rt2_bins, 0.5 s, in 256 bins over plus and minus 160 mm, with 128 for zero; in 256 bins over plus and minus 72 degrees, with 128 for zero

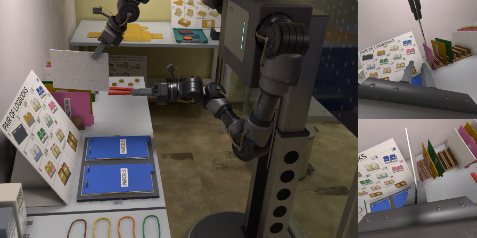R 613 -95 1160, 56 -14 -82, -25 -97 0, 2. L 479 -22 1043, 98 -20 -8, -21 -82 -53, 20. Base. Camera 613 1293 1616, -20 -87 -46, -98 20 5

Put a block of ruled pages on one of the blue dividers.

0 128 128 128 128 128 128 255 150 102 154 93 131 125 208 128 128 128
